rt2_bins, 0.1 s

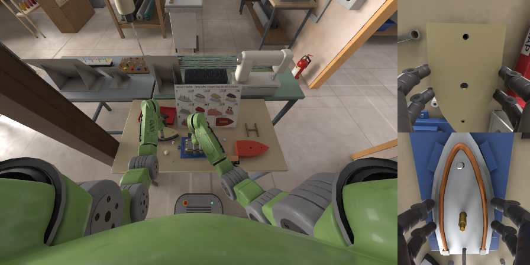R 454 7 57, 1 -1 -100, -100 -2 -1, 74, tips 19 -46 147, 18 44 147, -18 47 147, -18 -49 147. L 543 246 52, 0 0 -100, 100 2 0, 88, tips 19 53 147, 18 -51 147, -18 -49 147, -18 50 147. Base. Head 0 60. Camera 101 1 826, 50 0 -87, 0 -100 0

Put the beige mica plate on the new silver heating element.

0 128 128 124 129 128 128 135 127 128 128 128 129 128 128 128 128 128 128 128 128 128 128 128 128 128 107 128 128 128 128 128 128 128 127 128 128 129 128 128 128 128 128 128
